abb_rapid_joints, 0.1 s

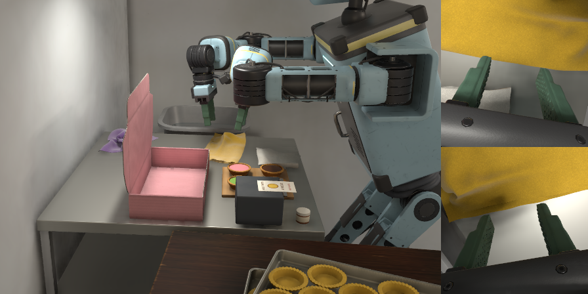R joints 108 27 -85 89 94 -95 -105, 501 -111 96, -16 3 -99, 21 98 0, 50. L joints 110 3 -90 102 77 -90 87, 402 -78 96, 17 -3 -99, -22 -98 -1, 52. Torso joints 433. Base. Camera 460 1450 580, 0 -94 -35, -100 -1 3
T_ROB_R: MoveAbsJ [107.9,26.7,-84.6,89.3,93.7,-95.4,-105.0], vmax, fine, tool0;
T_ROB_R: g_MoveTo 49.9;
T_ROB_L: MoveAbsJ [110.4,2.5,-89.9,102.2,76.9,-90.5,86.8], vmax, fine, tool0;
T_ROB_L: g_MoveTo 52.0;
Set_torso [433.4];
Set_base [0.0,0.0,0.0];

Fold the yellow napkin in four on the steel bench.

T_ROB_R: MoveAbsJ [107.7,25.9,-84.6,89.1,93.6,-95.6,-107.2], vmax, fine, tool0;
T_ROB_R: g_MoveTo 52.9;
T_ROB_L: MoveAbsJ [110.1,1.3,-89.9,101.1,76.6,-91.0,89.8], vmax, fine, tool0;
Set_base [0.0,0.1,0.0];
